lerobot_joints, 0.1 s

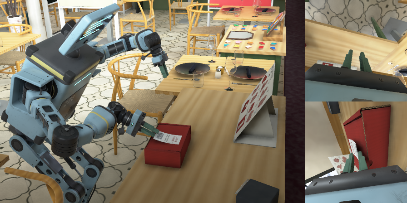R joints 104 42 -88 125 9 -80 -4, 587 -140 881, 90 5 -43, -43 -3 -90, 14. L joints 124 74 -75 121 85 -91 47, 488 363 964, 34 1 -94, -1 100 0, 22. Torso joints 333. Base. Camera 1056 -1496 1692, -30 86 -42, 95 31 -4
{"right_j1.pos": 103.8, "right_j2.pos": 41.8, "right_j3.pos": -87.9, "right_j4.pos": 124.6, "right_j5.pos": 8.7, "right_j6.pos": -80.2, "right_j7.pos": -4.1, "right_grip.pos": 13, "left_j1.pos": 124.2, "left_j2.pos": 73.7, "left_j3.pos": -74.7, "left_j4.pos": 120.6, "left_j5.pos": 84.6, "left_j6.pos": -91.1, "left_j7.pos": 46.8, "left_grip.pos": 20, "t1.pos": 333.3, "forward.pos": 0.0, "left.pos": 0.0, "turn_left.pos": 0.0}

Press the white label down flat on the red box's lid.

{"right_j1.pos": 103.8, "right_j2.pos": 41.9, "right_j3.pos": -87.8, "right_j4.pos": 125.1, "right_j5.pos": 8.8, "right_j6.pos": -80.6, "right_j7.pos": -4.1, "right_grip.pos": 13, "left_j1.pos": 124.2, "left_j2.pos": 73.7, "left_j3.pos": -74.7, "left_j4.pos": 120.6, "left_j5.pos": 84.6, "left_j6.pos": -91.1, "left_j7.pos": 46.8, "left_grip.pos": 20, "t1.pos": 333.3, "forward.pos": 0.1, "left.pos": 0.0, "turn_left.pos": 0.0}
